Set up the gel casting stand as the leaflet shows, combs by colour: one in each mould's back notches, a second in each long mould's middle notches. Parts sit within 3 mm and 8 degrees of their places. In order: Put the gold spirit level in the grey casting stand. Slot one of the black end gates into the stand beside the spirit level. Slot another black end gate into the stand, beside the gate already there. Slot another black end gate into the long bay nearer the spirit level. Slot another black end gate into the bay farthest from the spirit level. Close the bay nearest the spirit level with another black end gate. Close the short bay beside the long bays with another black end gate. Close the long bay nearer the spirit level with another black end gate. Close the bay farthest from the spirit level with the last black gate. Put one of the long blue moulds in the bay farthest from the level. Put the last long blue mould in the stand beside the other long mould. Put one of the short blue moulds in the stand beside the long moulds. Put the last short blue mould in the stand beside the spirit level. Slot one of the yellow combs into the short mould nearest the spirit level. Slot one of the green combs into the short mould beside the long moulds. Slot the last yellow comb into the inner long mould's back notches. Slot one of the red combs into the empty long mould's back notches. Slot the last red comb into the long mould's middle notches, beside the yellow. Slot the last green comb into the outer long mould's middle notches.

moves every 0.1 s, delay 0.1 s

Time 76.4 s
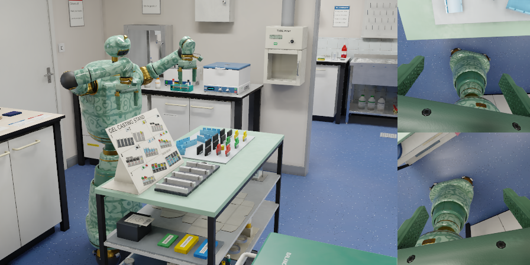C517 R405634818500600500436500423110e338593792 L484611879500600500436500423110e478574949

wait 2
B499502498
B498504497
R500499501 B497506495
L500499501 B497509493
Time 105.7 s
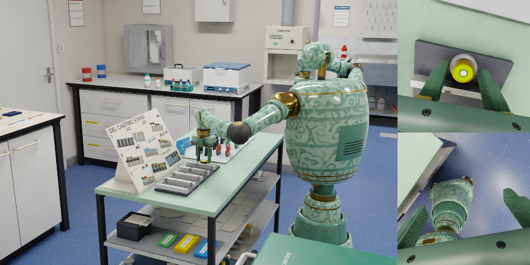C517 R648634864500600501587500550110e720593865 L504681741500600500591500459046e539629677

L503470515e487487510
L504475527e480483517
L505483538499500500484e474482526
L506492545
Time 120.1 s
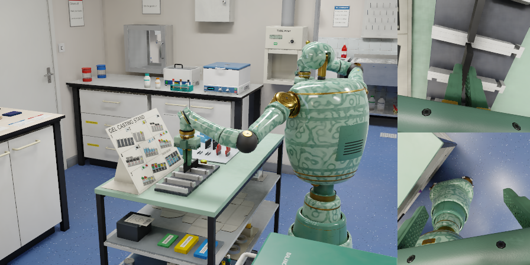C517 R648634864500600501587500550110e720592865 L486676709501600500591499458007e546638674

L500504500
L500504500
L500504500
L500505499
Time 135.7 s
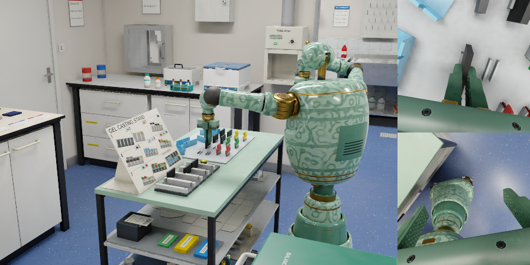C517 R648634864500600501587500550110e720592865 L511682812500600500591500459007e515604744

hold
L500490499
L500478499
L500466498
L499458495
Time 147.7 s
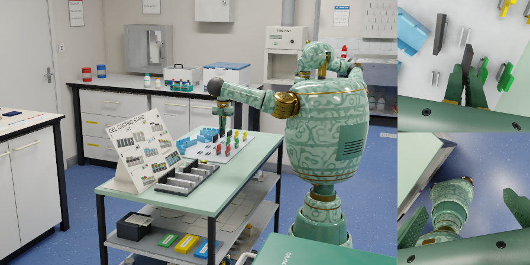C517 R648634864500600500587500550110e720592865 L530665820499600501592501460007e518595750

L490497444
L490500444
L490500443499501500500
L490500443
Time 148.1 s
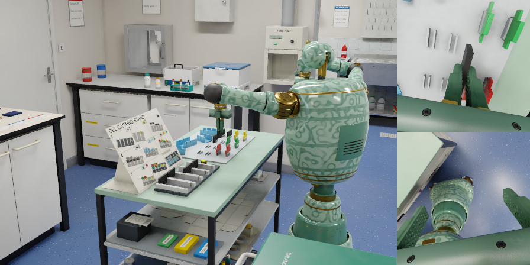C517 R648634864500600500587500550110e720592865 L525665797500600501591501459007e515600725

L490500443
L490500443
L490500444
L490500443
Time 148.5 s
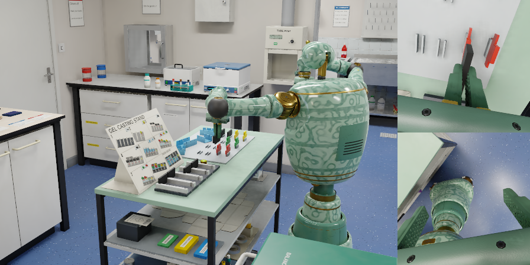C517 R648634864500600500587500550110e720592865 L521665773500600502591501459007e521613700

L490500443
L489500444
L489500443498501500500e535528463
L489500443
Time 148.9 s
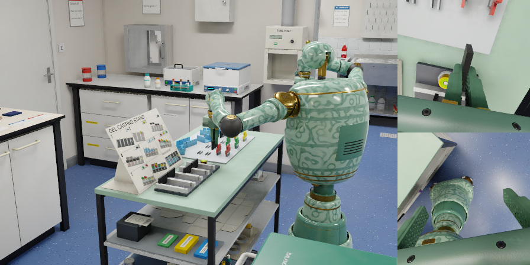C517 R648634864500600500587500550110e720592865 L516664749500600501591501458007e535627681

L490501444e537512469
L490503444e538502470
L490506447e536501475
L492512456e530503482
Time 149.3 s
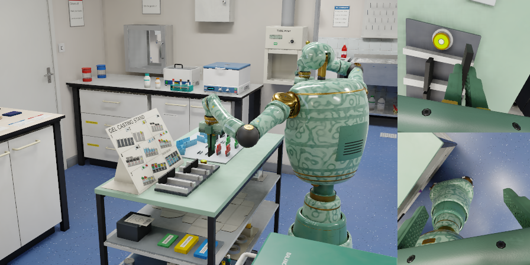C517 R648634864500600500587500550110e720592865 L512666726500600501591500458007e551631669

L494518469e522510490
L496518484e513514497
L499514494
L500508498
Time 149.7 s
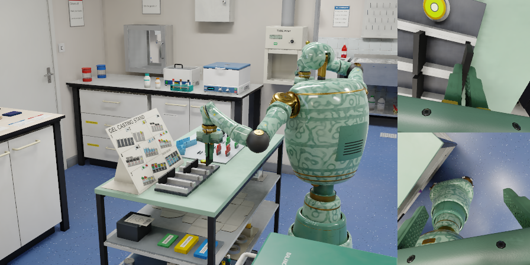C517 R648634864500600501587500550110e720592865 L510673718500600500591500458007e558635666

hold
hold
hold
L501500500
L501503500
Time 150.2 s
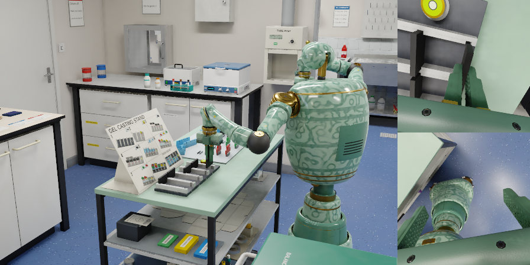C517 R648634864500600501587500550110e720592865 L510674718500600500591500458007e558636666

L500505500
L500505499
L500504499
L500504500
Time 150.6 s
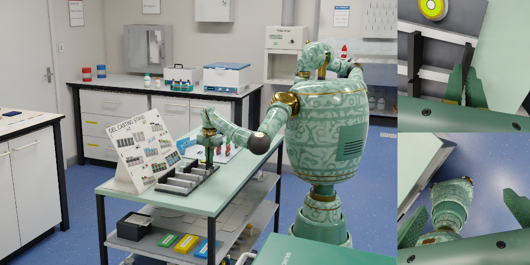C517 R648634864500600501587500550110e720592865 L510676718500600500591500458007e558637666

L500504500
L500504500
L501505500
L501505499
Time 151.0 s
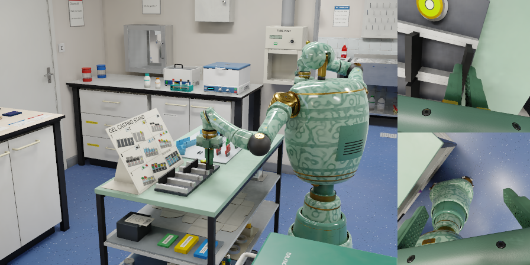C517 R648634864500600501587500550110e720592865 L510678718500600500591500458007e559638667

L500505499e502507502
L500504500e501507502
L500503500
hold
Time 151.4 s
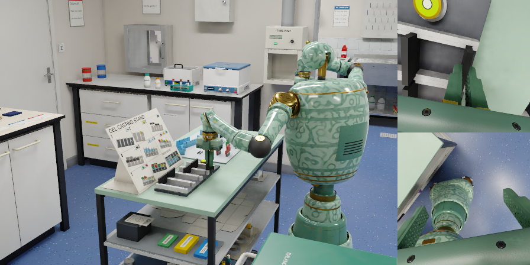C517 R648634864500600500587500550110e720592865 L510680718500600500591500458007e559641667

hold
hold
L500500500500500500519
hold
hold
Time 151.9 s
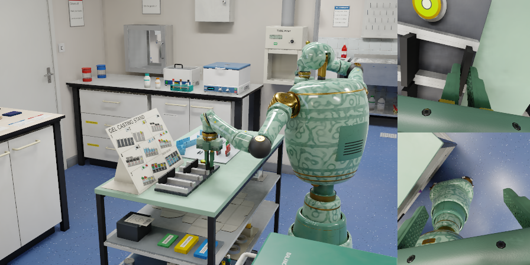C517 R648634864500600501587500550110e720592865 L510680718500600500591500458026e559641667

hold
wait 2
L501490500
L501481502
L502477514
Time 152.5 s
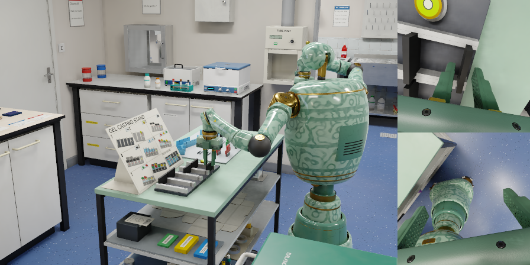C517 R648634864500600501587500550110e720592865 L510676718500600500591500458026e558637667

L503478529e476479506
L505486542e467483516
L506494550500500499493e463485521
L506498553e461484526
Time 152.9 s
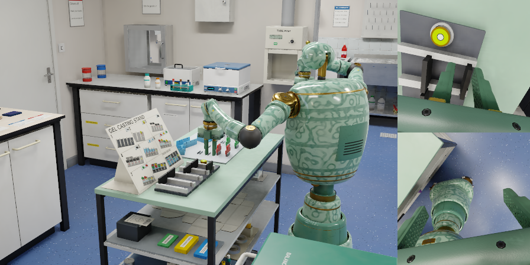C517 R648634864500600501587500550110e720592865 L512670734500600499591500458019e545629672

L506499554e460482532
L506499555e462480534
L506499555e464478539
L505500554
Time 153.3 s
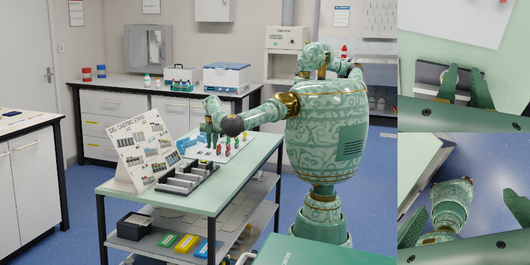C517 R648634864500600501587500550110e720592865 L515670758501600499591499458019e529620688

L505500554
L506499554
L506499554
L505499555
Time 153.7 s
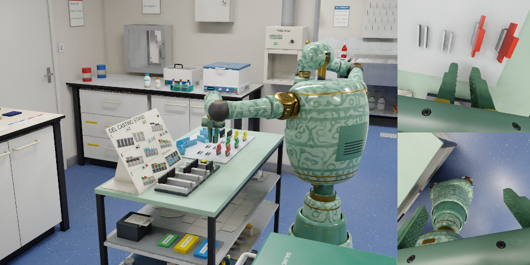C517 R648634864500600501587500550110e720592865 L517670781501600499591499458019e517610710

L505499555e488480555
L506499555e494481556
L506499554e498484555
L505500554e502490554
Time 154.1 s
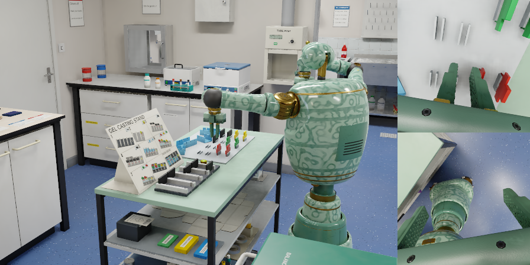C517 R648634864500600501587500550110e720592865 L520670804501600499591499458019e515602734

L505499555
L505499555501499501500
L505499554
L504502548
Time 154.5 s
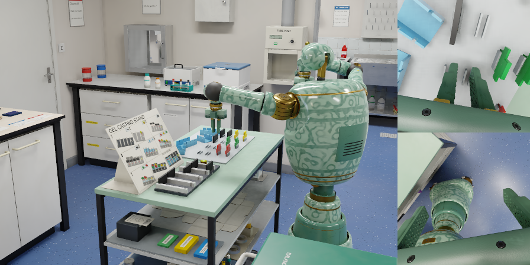C517 R648634864500600501587500550110e720593865 L523670827500600499591499459019e519600758

L503504540502500500500
L501509528
L500511516
L500508506
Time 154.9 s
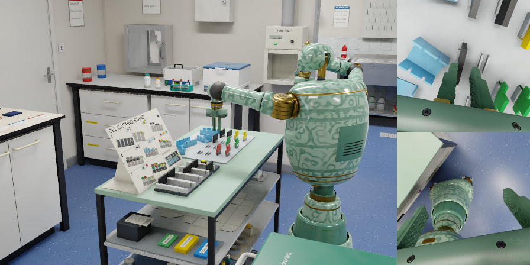C517 R648634864500600501587500550110e720593865 L524674840501600499591499459019e524603770

L499502501
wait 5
L500499499
hold
hold
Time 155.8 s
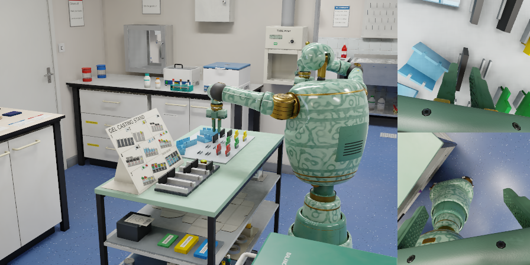C517 R648634864500600500587500550110e720593865 L524675840500600500591500459019e524604770

L500503500
L499507500
L500513500
L500516500
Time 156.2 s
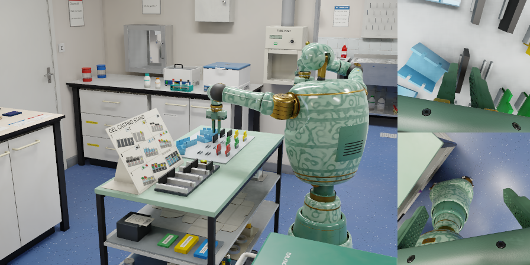C517 R648634864500600501587500550110e720593865 L524678840501600500591500459019e524606770

L500512499500500501500
L500507499
hold
hold
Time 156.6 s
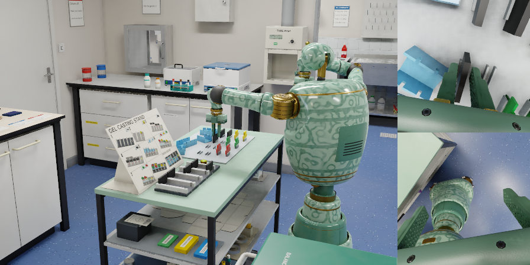C517 R648634864500600501587500550110e720593865 L523682840500600500591500459019e524608771

L500500500500500500481
hold
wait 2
L501499499
hold
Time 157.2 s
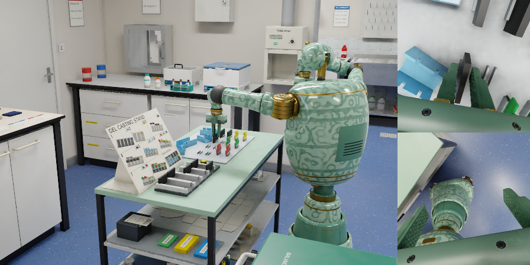C517 R648634864500600501587500550110e720593865 L523682840500600500591500459007e524608771

hold
hold
L500490500
L500479500
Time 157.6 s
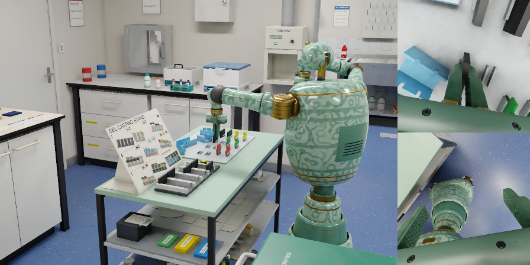C517 R648634864500600500587500550110e720593865 L523680840500600500591500459007e524607770

L500467499
L500459495e501475494
L498455484e497472483
L497459471e491478471
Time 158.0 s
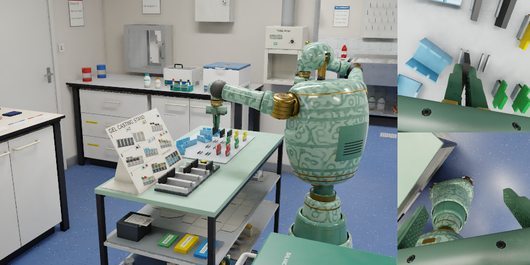C517 R648634864500600500587500550110e720592865 L523664838499600500591501459007e523597766

Re499503501 L495474457e487488459
L492487448
L492497444
L492498443
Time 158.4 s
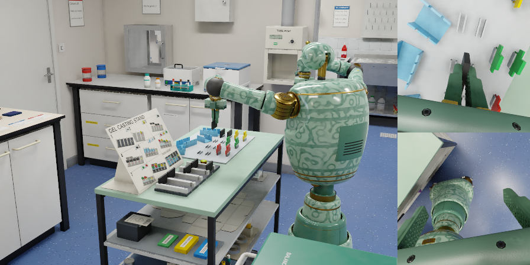C517 R648634864500600500587500550110e720593865 L520657818499600501591501459007e517595745

L493500443
L493500443
L493500444
L492501444
